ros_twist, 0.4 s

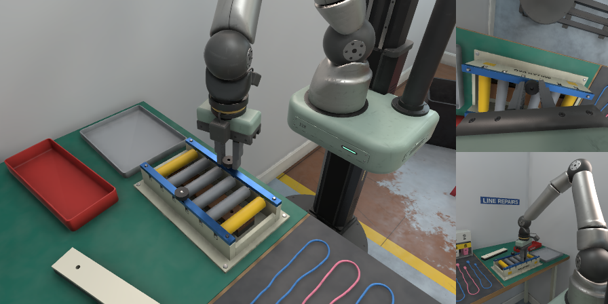R 430 4 78, 0 -1 -100, -34 94 0, 24. Base. Camera 786 392 539, -52 -57 -64, -73 68 -1

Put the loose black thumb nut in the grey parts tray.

twist: {linear: {x: 0.001, y: -0.003, z: 0.004}, angular: {x: 0.01, y: -0.01, z: 0.31}}
gripper: {position: 0.000}
cmd_vel: {linear: {x: 0.000, y: 0.000}, angular: {z: 0.000}}
